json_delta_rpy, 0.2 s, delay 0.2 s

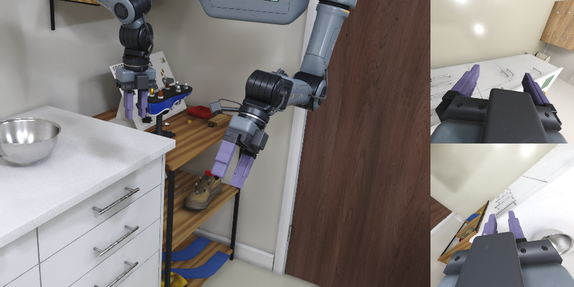R 320 -245 341, 0 0 -100, 71 -71 0, 27. L 574 61 321, 52 -22 -83, 78 -27 56, 94. Base. Camera 1543 211 787, -91 -17 -37, -21 97 7

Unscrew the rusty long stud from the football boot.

{"base": {"forward": -12.8, "left": 24.9, "turn_left": -7.6}}
